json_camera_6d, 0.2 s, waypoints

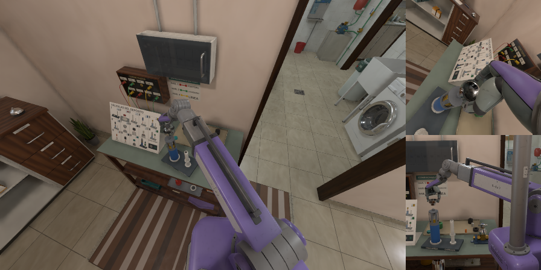R -198 -26 771, -1 64 77, -85 -40 33, 26, tips 15 13 122, 15 75 123, 7 33 77, -8 30 70, -17 31 62. Base. Head 4 49. Camera 863, 0 -66 -76
{"arm": {"position": [-0.198, -0.026, 0.771], "rotation": [-0.520, 0.651, -0.553, -0.854, -0.404, 0.327], "gripper": 0.026, "thumb": [0.015, 0.013, 0.122], "index": [0.015, 0.075, 0.123], "middle": [0.007, 0.033, 0.077], "ring": [-0.008, 0.030, 0.070], "little": [-0.017, 0.031, 0.062]}, "base": [0.000, 0.000, 0.000], "head": [0.068, 0.856]}

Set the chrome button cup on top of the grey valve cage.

{"arm": {"position": [-0.200, -0.015, 0.778], "rotation": [-0.518, 0.646, -0.561, -0.855, -0.394, 0.336], "gripper": 0.011, "thumb": [0.015, 0.017, 0.121], "index": [0.015, 0.067, 0.122], "middle": [0.007, 0.033, 0.078], "ring": [-0.008, 0.029, 0.069], "little": [-0.017, 0.031, 0.064]}, "base": [0.000, 0.000, 0.000], "head": [0.067, 0.856]}
